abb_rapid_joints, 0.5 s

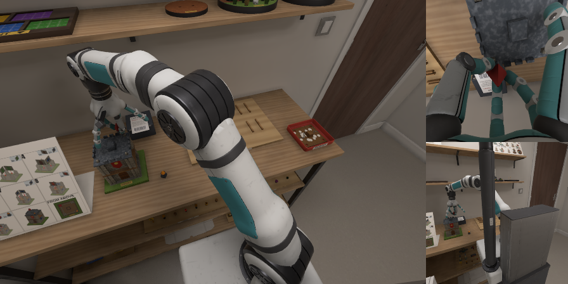R joints -32 32 72 0 72 5, 604 342 207, 6 3 -100, 88 46 7, 21, tips 0 -19 146, 91 -29 144, 10 14 146, -11 15 146, -96 -31 142. Torso joints 624. Base. Head -18 49. Camera 16 165 716, 62 -20 -76, -30 -95 0
MoveAbsJ [-32.2,32.1,71.7,-0.3,72.2,4.8], vmax, fine, tool0;
g_MoveTo 20.7;
Set_thumb [0.0,-18.8,146.2];
Set_index [91.0,-29.4,144.1];
Set_middle [10.4,14.4,146.3];
Set_ring [-10.6,15.1,146.4];
Set_little [-96.4,-31.1,142.2];
Set_torso [623.8];
Set_base [0.0,0.0,0.0];
Set_head [-17.7,49.4];

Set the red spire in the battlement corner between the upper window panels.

MoveAbsJ [-38.6,41.5,58.8,-2.9,75.4,35.6], vmax, fine, tool0;
g_MoveTo 6.3;
Set_thumb [0.0,-10.4,141.9];
Set_index [89.4,-28.8,144.7];
Set_middle [7.1,7.6,142.4];
Set_ring [-7.6,8.3,143.4];
Set_little [-96.1,-31.0,142.4];
Set_base [-0.2,-0.2,0.0];
Set_head [-17.5,49.3];
